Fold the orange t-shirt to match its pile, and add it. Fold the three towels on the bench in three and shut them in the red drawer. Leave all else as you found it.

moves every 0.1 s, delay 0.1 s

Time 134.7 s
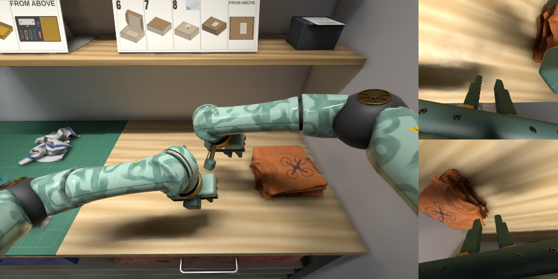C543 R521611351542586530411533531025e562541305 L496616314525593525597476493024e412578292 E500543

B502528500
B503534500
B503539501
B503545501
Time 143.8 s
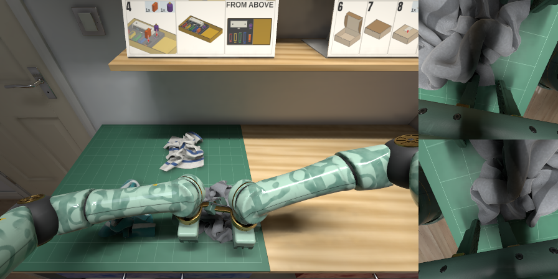C544 R518644297497600500502500600032e586558297 L487644302503600500498500400032e414587287 E500543

R500502499 L500503499
R500502499
R500503500 L500502500
R500502500 L500502500
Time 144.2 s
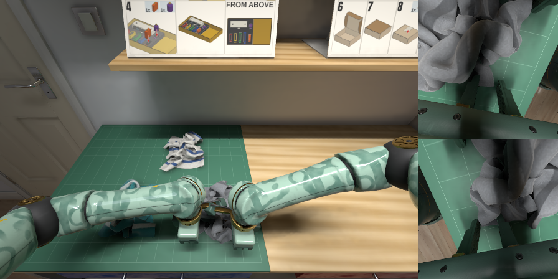C544 R518645297497600500502500600032e586559297 L487645302503600500498500400032e414587286 E500543

R500502500 L500503500
R500502499
R500502499
hold
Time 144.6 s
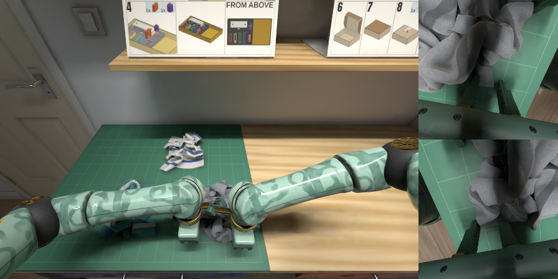C543 R518645297497600500502500600032e586560297 L487645302503600501498501400032e414587286 E500543

hold
hold
R500502500500500500495 L500502500499499500495
hold
R500502499499500500495 L500502499499500500495
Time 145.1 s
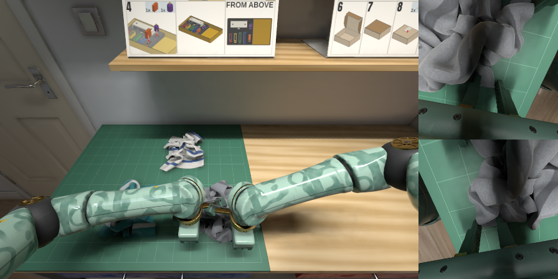C543 R518645297497600501502499600027e586560297 L487645302503600501499501400027e414587286 E500543

hold
R500502498499500500495 L500501498499500500495
L500502498
R500502498499500501495 L500502498499500500495
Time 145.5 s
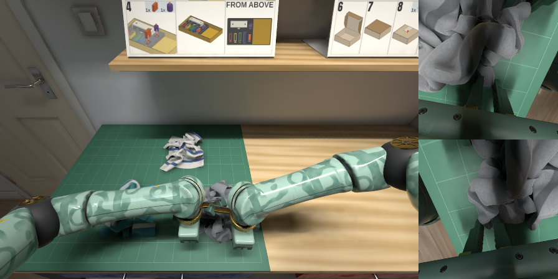C544 R518645297497600501502499600018e586560297 L487645302503600501498501400018e414587286 E500543

hold
R500502498500500500496 L500502498499500500496
hold
R500502498499500500497 L500502498499500500497
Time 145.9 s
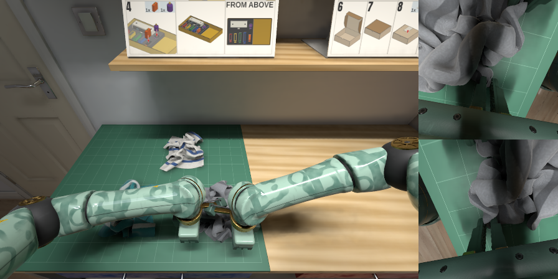C544 R518645297497600501502499600010e586560297 L487645302503600501498501400009e414587286 E500543

hold
R500502498499501500497 L499503499499500500497
hold
L499502499500500500500
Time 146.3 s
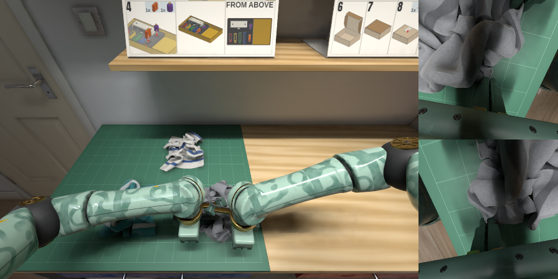C543 R518645297497600501502499600002e586560297 L487645302504600500498500400002e414587286 E500543

L499502499500500500504
hold
R500502498499500500504
L499503499
hold
hold
L499502499
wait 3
L499503499
hold
hold
R501494499 L498496500
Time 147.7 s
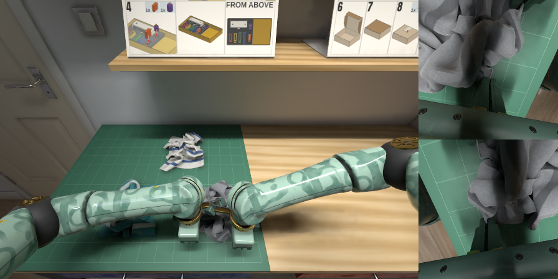C543 R518645297497600501502499600003e586560297 L487645302504600501498501400002e414587286 E500543

R503486501499500501500 L497487501
R504475505501500501500 L496476504
R505468506502500501500 L496469505502500500500
R505465509505499501500 L495466507506500500500
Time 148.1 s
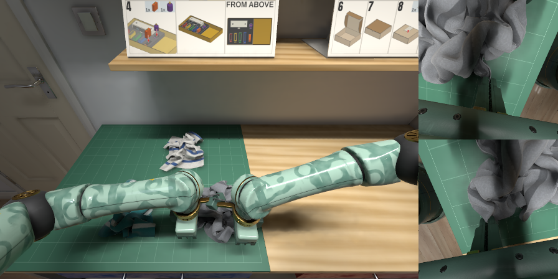C544 R519638298496600501502499600003e588556297 L486638303504600501498501400002e413584288 E500543

R506465511509499501500 L494466508509501500500
R506466512511500500500 L494466509510501499500
R507466513511500500500 L493466509510500499500
R506466513511500501500 L493466510511500499500e491483505
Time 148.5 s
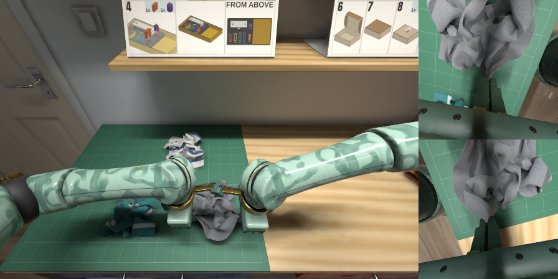C544 R522623303495599514502486599003e593545297 L483623307505599514498514401002e409576292 E500543

R506466513511500501500 L493466510511500499500e492484504
R506465513511500501500 L494465510511500499500
R506465513511500501500 L494466510511500499500
R506465514511499501500 L494465510511501499500
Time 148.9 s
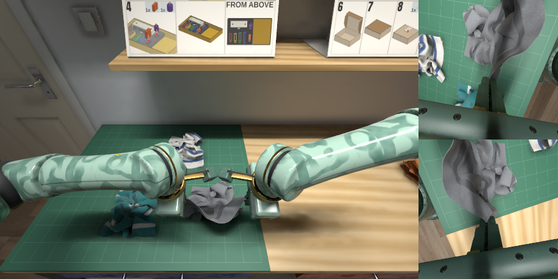C544 R525608309493595530502470595003e598536294 L481608311507595530498530405002e405568294 E500543

R505465513511499501500 L495465510511501499500
R504465512511500501500 L496465511511500499500
R504465512512500501500 L496465511511501498500
R504464512512499501500 L496464511512501498500e495484501
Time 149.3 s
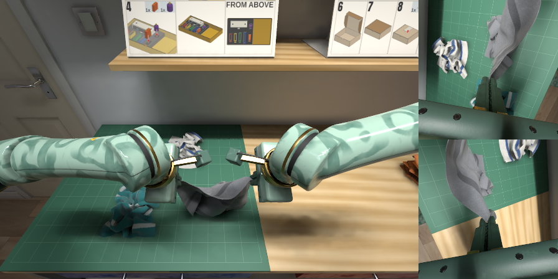C544 R527593314491589545502455589003e602527290 L479593315510589545498545411002e402558296 E500543

R504464512512498501500 L496464511512501499500e496485501
R503463512512498502500 L497464512512501499500
R503464512512499502500 L497464512512501498500
R503464512512499501500 L497463512512501498500
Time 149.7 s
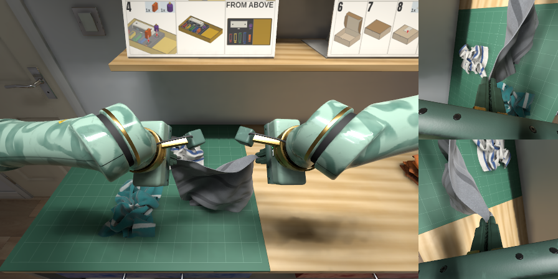C544 R528577320488579560501440580003e606521286 L477578320513579559498560420002e400551297 E500543

R503463512512499501500 L497463511512502499500
R503462511512499501500 L498463512512502499500
R503463510512499502500 L498464512511501498500e498490499
R502466510511499501500 L498466511511501498500e499492499
